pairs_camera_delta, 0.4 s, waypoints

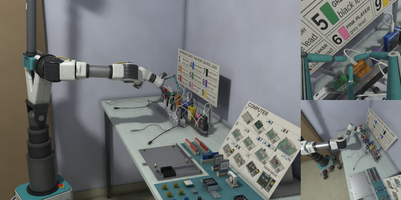R 203 -48 2325, 87 43 24, -38 90 -20, 25, tips 0 -19 168, 17 7 167, -16 9 168. Base. Camera 796, 1 -95 -31

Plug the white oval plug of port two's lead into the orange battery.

position x=-47 y=-35 z=-12 rotation rx=+0.1 ry=+0.1 rz=-0.1 grip=-1 thumb thumb_x=+0 thumb_y=+1 thumb_z=+0 index index_x=-1 index_y=+2 index_z=+1 middle middle_x=+0 middle_y=-1 middle_z=+0 | base forward=+0 left=+0 turn_left=+0.0
